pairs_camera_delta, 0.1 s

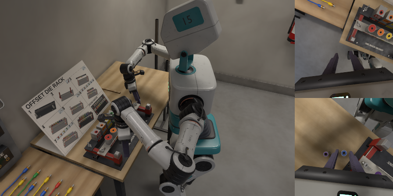R -60 15 1507, 26 73 63, 12 63 -77, 44. L -93 228 1005, 1 77 64, -13 -63 77, 47. Base. Camera 1004, -1 -77 -63

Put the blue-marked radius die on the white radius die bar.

R: position x=+2 y=+7 z=+6 rotation rx=+0.0 ry=-0.1 rz=+0.1 | L: position x=+0 y=+0 z=+0 | base forward=+0 left=+0 turn_left=+0.0
